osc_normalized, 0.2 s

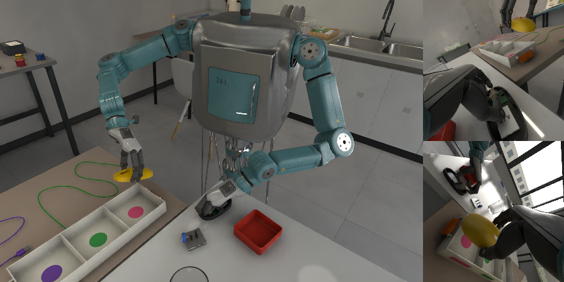R 553 -139 127, 37 9 -93, 33 92 22, 59, tips 15 10 124, 21 84 125, 4 84 125. L 482 86 18, -1 -40 -92, -91 37 -16, 21, tips 16 -22 106, 17 -72 108, 6 -44 74. Base. Camera 1019 364 682, -74 -37 -56, -45 89 1

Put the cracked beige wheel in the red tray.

[0.000, 0.000, 0.000, 0.000, 0.000, 0.000, 0.08, 0.000, 0.000, 0.000, 0.000, 0.000, 0.000, 0.000, 0.000, 0.000, -0.003, -0.001, 0.000, 0.000, 0.000, 0.000, 0.71, 0.008, -0.032, 0.001, 0.010, 0.032, -0.001, 0.000, 0.000, 0.000, 0.000, 0.000, 0.000]
